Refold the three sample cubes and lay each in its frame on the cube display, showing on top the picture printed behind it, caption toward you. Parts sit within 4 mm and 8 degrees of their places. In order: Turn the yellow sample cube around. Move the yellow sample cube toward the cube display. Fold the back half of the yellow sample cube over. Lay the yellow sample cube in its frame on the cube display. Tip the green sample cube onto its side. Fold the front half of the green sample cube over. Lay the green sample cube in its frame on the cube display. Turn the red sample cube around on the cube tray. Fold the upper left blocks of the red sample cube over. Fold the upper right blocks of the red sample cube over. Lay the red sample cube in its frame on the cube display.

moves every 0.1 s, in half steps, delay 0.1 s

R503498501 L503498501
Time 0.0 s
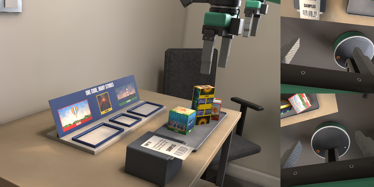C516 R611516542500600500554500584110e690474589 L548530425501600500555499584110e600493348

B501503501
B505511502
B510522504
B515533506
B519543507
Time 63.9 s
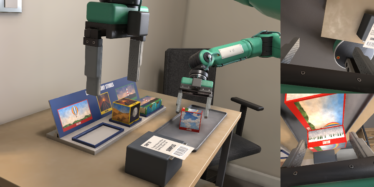C516 R554583490484577438597500475087e642524571 L493530370501600500548499588110e551492298

R503498501498500501478
hold
R503500501500500500500
hold
hold
R502498499500500500496
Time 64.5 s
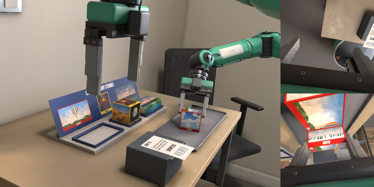C516 R554583490484577438597500475069e642524571 L493530370501600500548499588110e551492298

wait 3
R502498499508500498509
R501496497520500495500
R499496494533500491500
R498494492543500489500
R500494491547500487500
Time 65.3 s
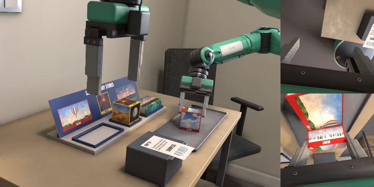C516 R553583489487585449597500474069e637518569 L493530370501600500548499588110e551492298

R500494491549500486500e425428446
R500494491550500488500e422428435
R500496491550500488500
R498496492550500488500
R498498492550500488500
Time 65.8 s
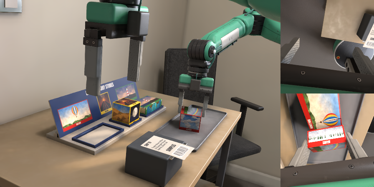C516 R553582487498600493597500474069e617499554 L493530370501600500548499588110e551493298

R500498491549500486500
R500500491549500486500
R499500489550500488500
R500502491550498488500e437486392
R500502491549498486500e444496392
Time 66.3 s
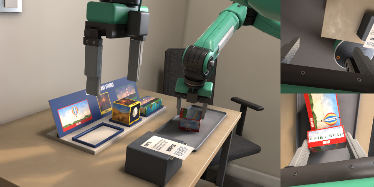C516 R552582484511592539597500474069e598490529 L493530370501600500548499588110e551493298

R500502491547500487500e450508395
R500508491542500490500
R500512491534500493500
R500522491520500495500
R500530491505498497509
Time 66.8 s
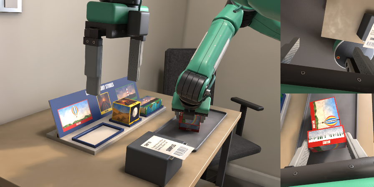C516 R551584481519566572597500474070e585492503 L493530370501600500548499588110e551492298

R500534496
R503534501496500502500
R503522503
R503514503
hold
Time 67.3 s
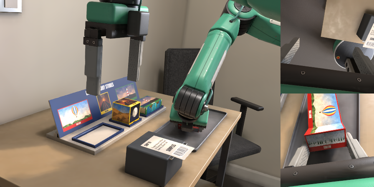C516 R551591480520564574597500475069e583498499 L493530370501600500548499588110e551492298

hold
hold
R503500501500500500518
hold
hold
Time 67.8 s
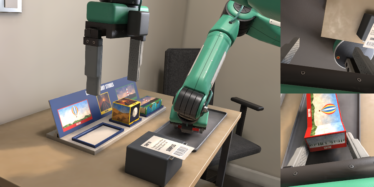C516 R551592480520564574597500475084e583498500 L493530370501600500548499588110e551493298

hold
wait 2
R503484501 L509500511500502500478
R506468504498500501500 L516506526500504500500
R516446517495500503500 L528516551500510500500
R527430534491500504500 L539524575500518500500
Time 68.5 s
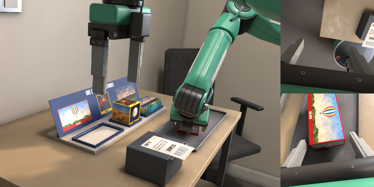C516 R551589480520564574597500475087e584496501 L494531372501600501549499587088e551492299

R542424553486500504500 L546530595501524502500e474472543
R557428571482500504500 L552534604501526502500e470466554
R565436580478502506500 L556534607500530500500e465468562
R569444583474502505500 L554536607500532500500e461474569
R569450583472500506500 L551536606500532500500e460476576
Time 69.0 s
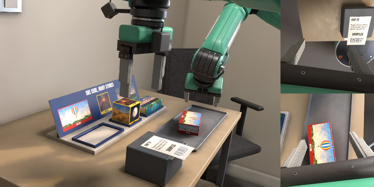C516 R563571496516575564597501475087e601478524 L506540397500600500567500574088e544485311

R568454585472500506500 L553536606502534499500e460478585
R570454585472502506500 L554536607503536501500e461482593
R571454584470502507500 L554536607501538502500e462486599
R570454585470500507500 L554536607500538500500e464492604
R570454585472500506500 L552536608502536499500e469496611
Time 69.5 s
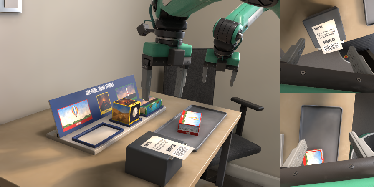C516 R581558519511590541597500474087e639473556 L520551426500600499588500548088e533479335

R569454583472500506500 L551536606502536499500e473502614
R569452583472500506500 L551536606501538502500e477508618
R568452585475502507500 L549536607501536502500e484514619
R566454586477502506500 L551538606502534499500e491518619
R562460586480500505500 L550536605502534499500e497522618
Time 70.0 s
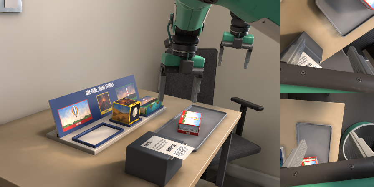C516 R600545542503599516597501475087e684487571 L535561456500600499599500515088e527479366

R553466586482500504500 L548538604501534502500e503528617
R533482573487500501500 L548542604501532502500e510534617
R514496555494500501500 L546544600502528499500e516538612
R502502528 L541552589502522499500
R499500507 L533556573503518501500
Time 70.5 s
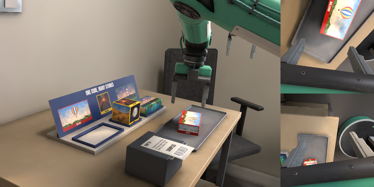C516 R611539563499600500597501475087e703500571 L549573484500600499599500485088e529487398

R499498498 L524544546503512501500
L511530524501506502500
L503514507
hold
L501498497502500499500
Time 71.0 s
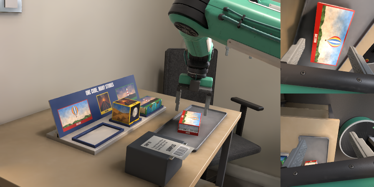C516 R611539565500600500597500475087e703501571 L555584496500600499597500476088e532495411

hold
hold
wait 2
R500496496 L500496496
hold
hold
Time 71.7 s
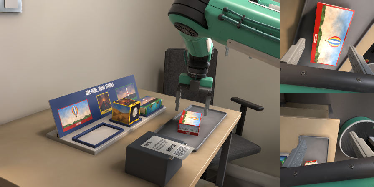C516 R611539564500600500597500475087e703500571 L555583496500600500597500475088e532495411

hold
L500508500500502500500
L501518502e503508512
L503532501500502500500
L503540501
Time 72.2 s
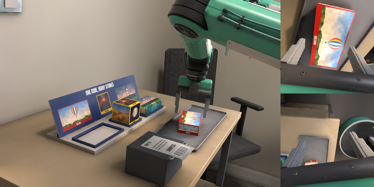C516 R611539564500600500597500475087e703500571 L555586497500600500597500475088e532496412

L502536499
L499522498
L499510498
hold
hold
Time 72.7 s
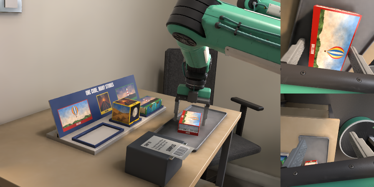C516 R611539564500600500597500475087e703500571 L555593497500600500597500474088e532501414

hold
L501498497500502500476
hold
hold
hold
L498492496501498502500
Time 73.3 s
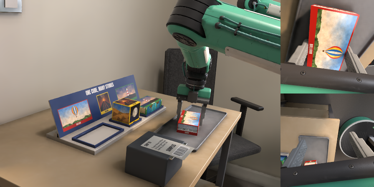C516 R611539564500600500597500475087e703500571 L555593497500600500596500473069e532501414

L495480494501494502494
L483464486500482500500
L466448474501462497500e492470468
L453440464501446497500e490460454
R500498496 L445444457500434496500e490462450
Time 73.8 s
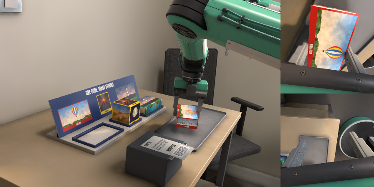C516 R611539564500600500597500475087e703500571 L549585493501600500600499494069e531496409

L442452456498426496500
L441458457498424496500
L441462459498424496500
L444468460498424496500e498476461
L447470461497426497500
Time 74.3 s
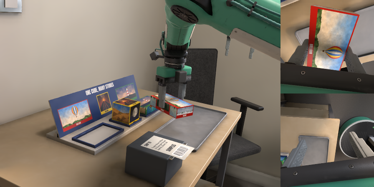C516 R611539564500600500597500475087e703500571 L533574483504600500580496560069e528488394

L449468462497426497500
L447470461496424495500e499484470
L447472461496424495500e502482475
L445476461495426498500e503484477
L445478461495426498500
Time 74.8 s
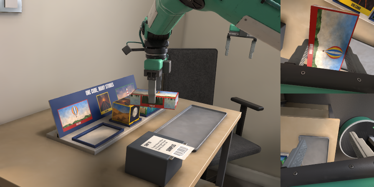C516 R611539564500600500597500475087e703500571 L518566473508600500520498598069e528481385

L443480462494424496500e490512474
L440486460494424496500
L433496460492424497500e486528480
L431504464492426497500e485534487
L430522466492428497500
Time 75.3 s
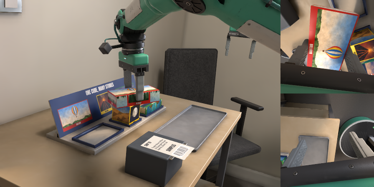C516 R611539564500600500597500475087e703500571 L500563463512599500451506587069e526483377

L432540472492432497500e482550504
L440558479493444499500
L451570489496460500500
L466564498498478501500
L480546500500492500500
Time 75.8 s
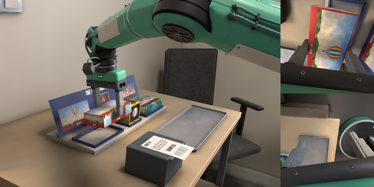C516 R611539564500600500597500475087e703500571 L484578458514599501415512551069e522495378

L491524500
L497508499
hold
hold
L500500500500500500509
L496504502
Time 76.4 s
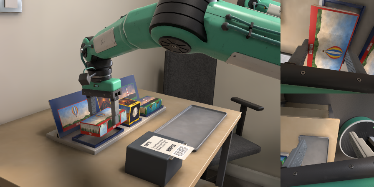C516 R611539564500600500597500475087e703500571 L482583458514599501414512549069e521500380

L493512503500498500500
L492516506
L495516504
L498514501
L497508495
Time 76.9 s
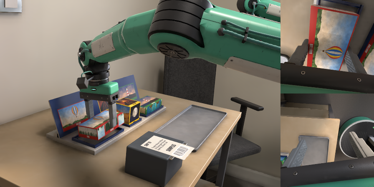C516 R611539564500600500597500475087e703500571 L480587460514599501413512548069e521504383

L496500491
L495498489502500504500
L495500489503500507500
L497502493505498511500
L498504496507498515500e496504478
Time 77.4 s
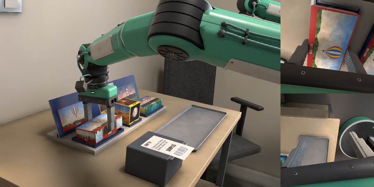C516 R611539564500600500597500475087e703500571 L479588458511599502413509549069e520504381

L501506497500500515500
L501508497495500513500
L501506497494498507500
L502506499495498503500
L503504497496500502500
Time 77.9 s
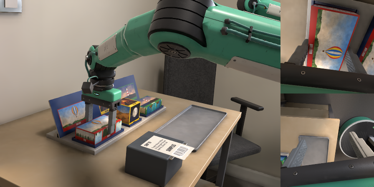C516 R611539564500600500597500475087e703500571 L478590459500600501412499548070e520502379

hold
hold
hold
L500500496500500500517
hold
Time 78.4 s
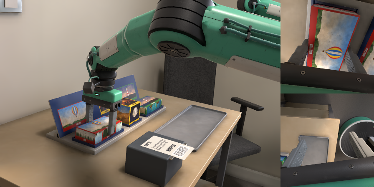C516 R611539564500600500597500475087e703500571 L479590459499600500412499548070e520502380

hold
hold
hold
hold
L504480498
L504462498
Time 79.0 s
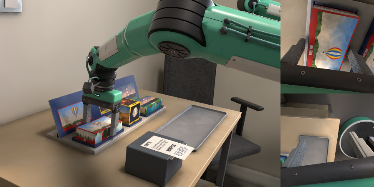C516 R611539564500600500597500475087e703500571 L479590459499600499412500548087e521503380

L501454497
L501458497
L501474497
hold
hold
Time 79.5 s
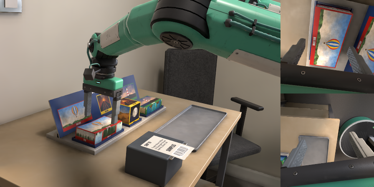C516 R611539564500600500597500475087e703500571 L479581459499600500412499548087e521498379

L497500488501500497460
L491500476501498497460
L482500462500498500461e498502481
L477500451500500500500e497502475
L479502455e498504477
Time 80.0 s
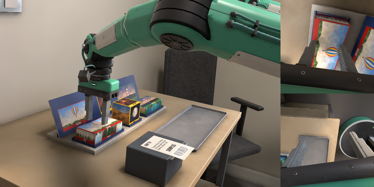C516 R611539564500600500597500475087e703500571 L476582453500600500412500547035e521499375

L484506465
L491508480
L498512490
L500512496
L501510497
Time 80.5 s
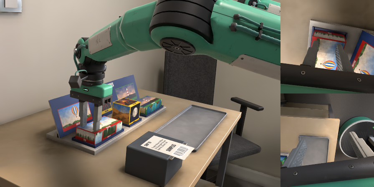C516 R611539564500600500597500475087e703500571 L473584447500600500412500548035e520500371

L502498499
L502490499
L501482497
L503480497
L501486497
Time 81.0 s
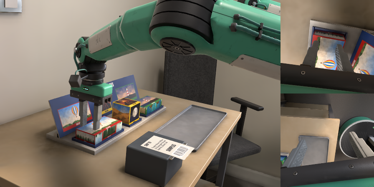C516 R611539564500600500597500475087e703500571 L472583447500600500412500548035e520500371

L501494497
hold
hold
L506490493500500500540
L511478486500500500540
L523458474500500500540
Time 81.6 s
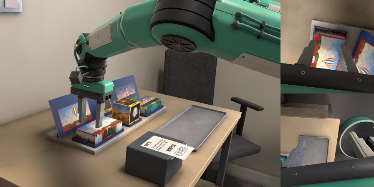C516 R611539564500600500597500475087e703500571 L473580446500600500412500548058e521498370

L533438463500500500540e512458455
L540420453500500500531e519450441
L546414448e523452435
L547418450500500500500e524458438
L542426457e524464447
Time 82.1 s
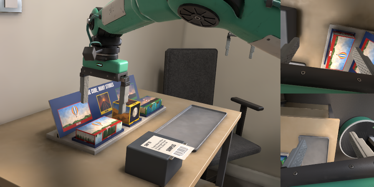C516 R611539564500600500597500475087e703500571 L483562435500600500412500548110e525487355

L531446468
L520468482
L509486491
hold
hold
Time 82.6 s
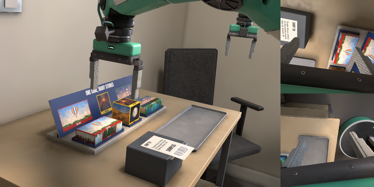C516 R611539564500600500597500475087e703500571 L489552430500600500412500548110e529481346

hold
hold
hold
hold
hold
